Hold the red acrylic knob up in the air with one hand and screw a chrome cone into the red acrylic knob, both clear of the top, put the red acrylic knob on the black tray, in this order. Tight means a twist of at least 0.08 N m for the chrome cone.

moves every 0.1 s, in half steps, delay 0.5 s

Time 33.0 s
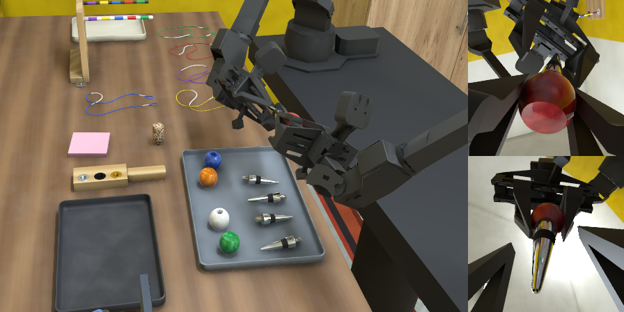C535 R529623462552479417568569525053 L527621458463500593416458466030

R498464498415534629500 L500472502558502365500
R498464500415534629500 L500470502558502363500
R498464500415534629500 L500470502558502363500
R498464500415534629500 L500470502558502363500
R498464500415534629500 L502470502558502365500
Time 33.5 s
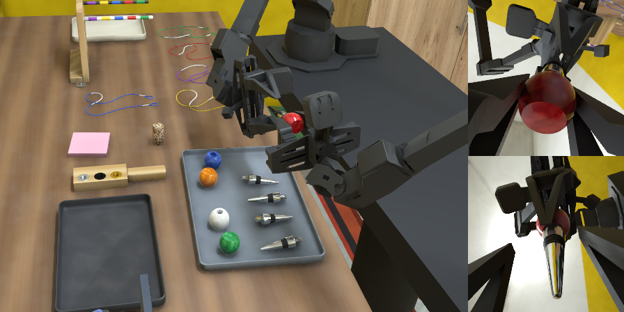C535 R529623462552479417515598485053 L527621458463500593411530465030

R498464500415534631500 L502468502558502365500
R498464500415534631500 L500468502558502365500
R498464500415534631500 L500468502560502365500
R498464500415534631500 L500468502560502365500
R498464500415534629500 L500468502560502363500
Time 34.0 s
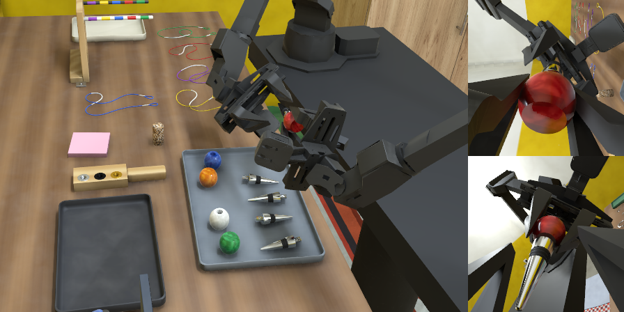C535 R529623462552479417433551446053 L527621458463500593483598493030

R498464500415534629500 L500468502560502363500
R498464500415534629500 L502468502560502363500
R498464500415534631500 L502468502560502365500
R498466500415534631500 L502468502560502365500
R498466500415534629500 L500468502560502365500
